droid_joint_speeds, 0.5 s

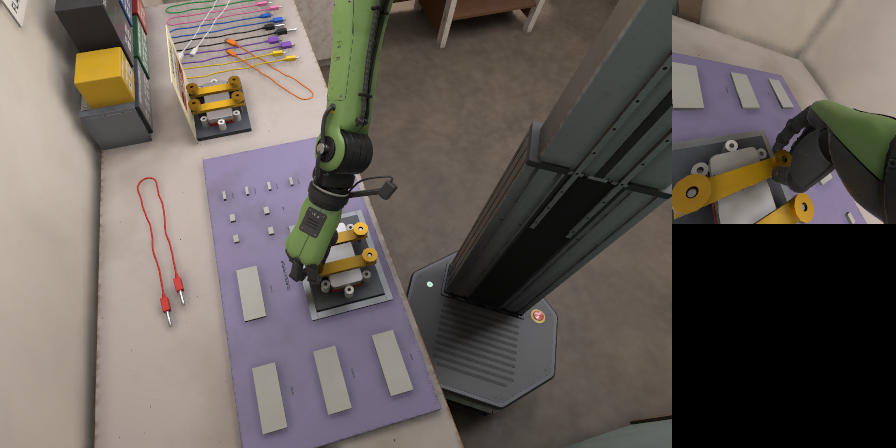R joints -46 56 98 -18 66, 267 -454 70, 3 -1 -100, 97 -23 3, 15, tips 14 31 123, 26 61 125, 2 61 125, -10 41 60. Torso joints 921. Base. Camera 542 -332 728, -49 -15 -86, -31 95 1

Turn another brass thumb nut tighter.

[0.01, 0.00, 0.00, -0.01, 0.00, 0.99, -0.006, -0.023, 0.018, 0.002, 0.010, 0.006, 0.001, 0.011, 0.009, 0.000, 0.002, -0.006, 0.000, 0.000, 0.000, 0.000]
